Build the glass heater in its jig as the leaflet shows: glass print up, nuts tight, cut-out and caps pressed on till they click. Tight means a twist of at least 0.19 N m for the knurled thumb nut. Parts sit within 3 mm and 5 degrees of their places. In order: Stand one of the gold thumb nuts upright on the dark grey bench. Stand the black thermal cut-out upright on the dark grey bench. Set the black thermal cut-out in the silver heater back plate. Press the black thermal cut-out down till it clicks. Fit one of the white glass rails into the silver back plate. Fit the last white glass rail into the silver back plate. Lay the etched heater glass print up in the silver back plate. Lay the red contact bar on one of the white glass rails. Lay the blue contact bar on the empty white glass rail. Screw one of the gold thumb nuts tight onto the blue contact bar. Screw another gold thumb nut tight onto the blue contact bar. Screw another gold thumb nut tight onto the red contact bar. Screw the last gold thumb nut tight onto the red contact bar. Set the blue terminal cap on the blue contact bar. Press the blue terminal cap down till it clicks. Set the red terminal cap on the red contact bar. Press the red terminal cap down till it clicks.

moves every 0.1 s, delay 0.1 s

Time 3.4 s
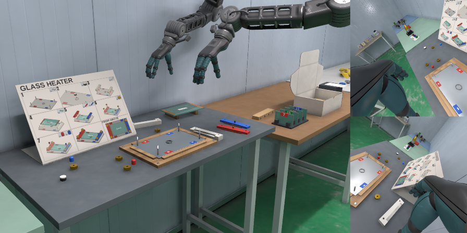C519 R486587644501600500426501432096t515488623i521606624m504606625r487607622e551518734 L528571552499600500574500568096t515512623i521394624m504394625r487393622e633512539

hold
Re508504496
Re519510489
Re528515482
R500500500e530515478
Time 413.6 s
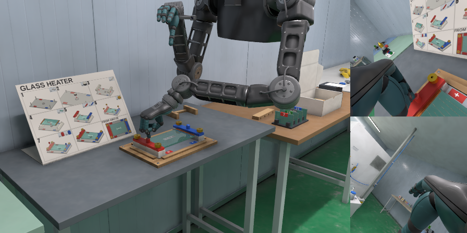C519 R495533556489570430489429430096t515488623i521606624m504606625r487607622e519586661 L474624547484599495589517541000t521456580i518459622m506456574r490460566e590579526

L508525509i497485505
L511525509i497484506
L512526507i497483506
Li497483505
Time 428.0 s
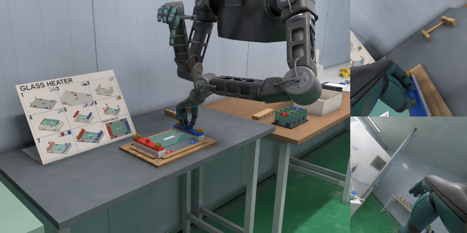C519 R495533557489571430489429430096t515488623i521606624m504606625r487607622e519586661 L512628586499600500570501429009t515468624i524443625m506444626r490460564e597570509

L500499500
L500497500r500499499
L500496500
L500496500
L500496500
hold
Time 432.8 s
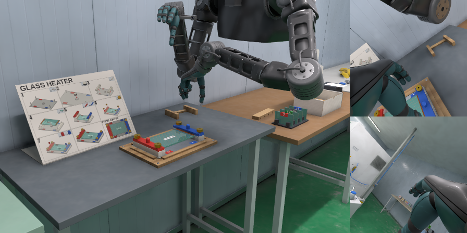C519 R495533556489571430489429430096t515488623i521606624m504606625r487607622e519586661 L518598585499600500570501429070t515496625i524411625m506411625r490460566e596563502

done
